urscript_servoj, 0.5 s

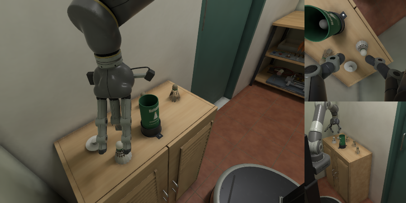R joints -28 42 -2 76 -19 73 -114, 643 294 178, 0 0 -100, -50 87 0, 47, tips 0 -37 175, 30 122 159, 0 34 178, -30 122 159. Torso joints 763. Camera 375 523 515, 43 -63 -65, -85 -53 -6
servoj([-0.4849, 0.7405, -0.0271, 1.3296, -0.3332, 1.2669, -1.9891])
rq_move(176)
set_thumb([0.000, -0.037, 0.175])
set_index([0.030, 0.122, 0.159])
set_middle([0.000, 0.034, 0.178])
set_ring([-0.030, 0.122, 0.159])
set_torso([0.763])

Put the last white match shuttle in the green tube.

servoj([-0.5290, 0.8591, -0.0126, 1.2401, -0.3270, 1.2222, -1.9156])
rq_move(175)
set_index([0.030, 0.124, 0.157])
set_middle([0.000, 0.034, 0.179])
set_ring([-0.030, 0.124, 0.157])
